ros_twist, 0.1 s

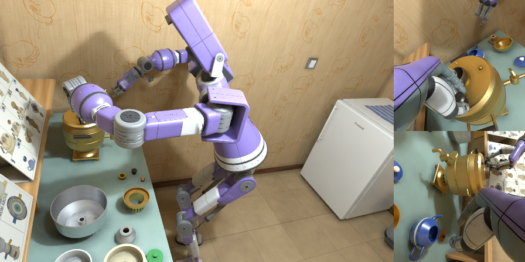R 511 -309 202, 63 -17 -76, 25 97 -1, 14, tips 15 26 124, 15 67 125, 6 44 75, -10 41 66. L 586 21 247, 0 0 -100, -35 94 0, 19, tips 16 -30 124, 24 -63 125, 6 -65 125, -10 -43 56. Base. Camera 267 1000 909, -14 -82 -56, -99 6 16

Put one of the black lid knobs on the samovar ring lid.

right_twist: {linear: {x: 0.000, y: 0.000, z: 0.000}, angular: {x: 0.00, y: 0.00, z: 0.00}}
right_gripper: {position: 0.014}
right_thumb: {thumb_x: 0.000, thumb_y: 0.000, thumb_z: 0.000}
right_index: {index_x: 0.000, index_y: 0.000, index_z: 0.000}
right_middle: {middle_x: 0.000, middle_y: 0.000, middle_z: 0.000}
right_ring: {ring_x: 0.000, ring_y: 0.000, ring_z: 0.000}
left_twist: {linear: {x: 0.001, y: 0.003, z: -0.002}, angular: {x: 0.00, y: 0.00, z: 0.35}}
left_gripper: {position: 0.021}
left_thumb: {thumb_x: 0.000, thumb_y: 0.019, thumb_z: 0.001}
left_index: {index_x: 0.004, index_y: -0.018, index_z: -0.001}
left_middle: {middle_x: 0.000, middle_y: -0.019, middle_z: -0.001}
left_ring: {ring_x: 0.000, ring_y: 0.000, ring_z: 0.000}
cmd_vel: {linear: {x: 0.000, y: 0.000}, angular: {z: 0.00}}
